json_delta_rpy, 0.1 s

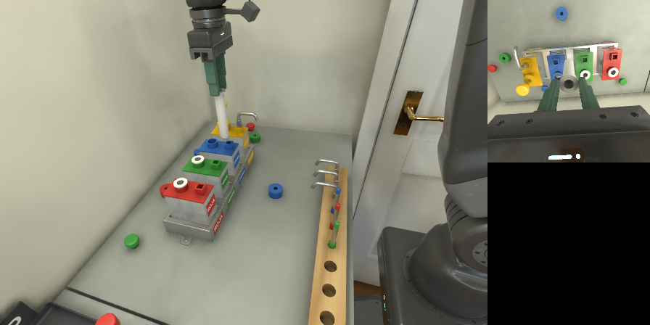R 584 -121 312, 0 1 -100, -1 100 1, 31. Base. Camera 342 376 516, 29 -74 -61, -95 -32 -7

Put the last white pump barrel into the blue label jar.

{"arm": {"position": {"x": 15.6, "y": -10.3, "z": -2.4}, "grip": 0.23}}
